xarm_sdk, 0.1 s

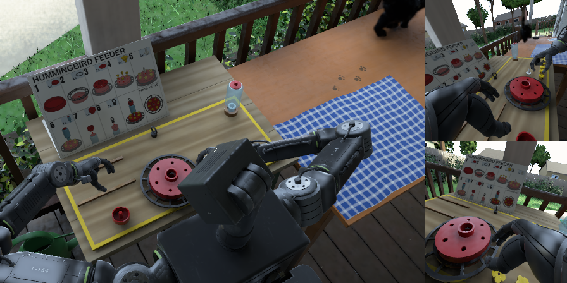R 414 -172 87, 3 47 -88, 100 -4 1, 29, tips 13 21 104, 19 62 105, 5 62 104, -8 34 55, -18 33 50. L 470 127 173, -32 -39 -87, -77 64 0, 50, tips 13 -8 104, 20 -71 105, 5 -70 105, -8 -34 55, -18 -33 50. Base. Camera -196 277 1281, 47 -36 -81, -51 -85 8
right.set_servo_cartesian([413.8, -172.2, 86.6, 179.3, -28.3, 88.0])
right.set_gripper_position(302)
right.move_thumb(13.1, 21.0, 103.8)
right.move_index(19.5, 61.9, 104.9)
right.move_middle(4.8, 62.5, 104.3)
right.move_ring(-8.4, 34.0, 55.0)
right.move_little(-17.6, 33.0, 49.6)
left.set_servo_cartesian([469.7, 126.9, 173.4, -179.9, -30.0, -129.8])
left.set_gripper_position(527)
left.move_thumb(12.9, -8.1, 104.1)
left.move_index(19.7, -70.7, 105.5)
left.move_middle(5.4, -70.5, 104.9)
left.move_ring(-8.1, -33.8, 55.2)
left.move_little(-17.9, -33.0, 50.0)
base.move(0.0, 0.0, 0.0)

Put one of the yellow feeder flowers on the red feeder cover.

right.set_servo_cartesian([400.6, -198.1, 65.2, 179.7, -26.9, 92.7])
right.set_gripper_position(301)
right.move_thumb(12.6, 18.5, 103.9)
right.move_index(19.8, 61.9, 105.2)
right.move_middle(4.8, 62.3, 105.0)
right.move_ring(-8.5, 34.0, 54.8)
right.move_little(-17.8, 33.0, 50.3)
left.set_servo_cartesian([469.9, 127.0, 173.3, -179.9, -30.0, -129.8])
left.set_gripper_position(526)
left.move_thumb(13.0, -7.7, 104.1)
left.move_index(20.3, -70.9, 104.7)
left.move_middle(5.4, -70.7, 104.9)
left.move_little(-17.7, -33.0, 50.1)
base.move(-0.1, 0.1, 0.0)
